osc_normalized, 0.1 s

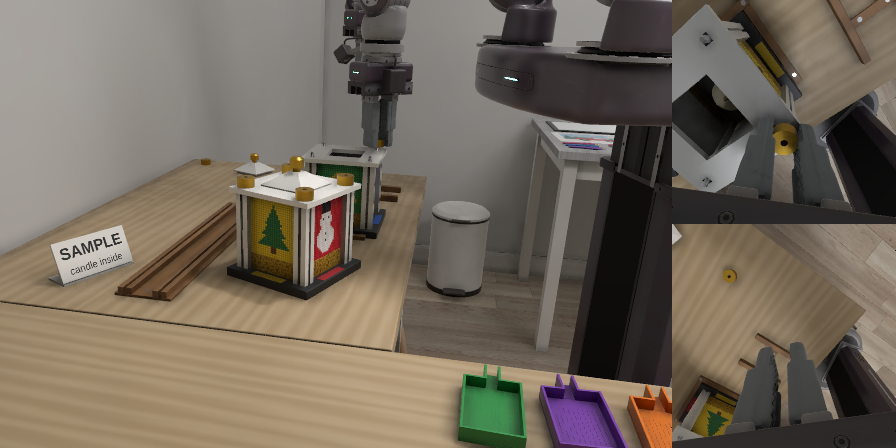R 303 -344 219, 0 0 -100, -87 -50 0, 13. L 312 -76 137, -1 0 -100, -88 -48 0, 20. Base. Camera 452 899 314, -7 -95 -32, -100 7 3

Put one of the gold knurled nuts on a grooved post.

[0.000, 0.000, 0.000, 0.000, 0.000, 0.000, 0.73, 0.001, -0.001, -0.006, 0.000, 0.000, 0.000, 1.00, 0.000, 0.000, 0.000]
